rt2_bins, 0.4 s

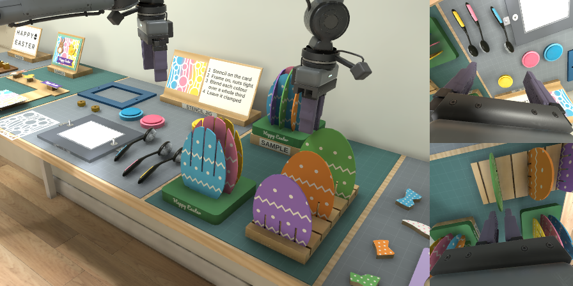R 484 -24 156, -5 -3 -100, -86 -50 6, 17. L 254 298 204, 0 0 -100, 0 100 0, 94. Base. Camera 14 -620 491, 36 81 -46, 92 -39 1

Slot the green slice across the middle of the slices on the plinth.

0 126 127 87 128 128 128 208 128 128 128 128 128 128 0 128 128 128
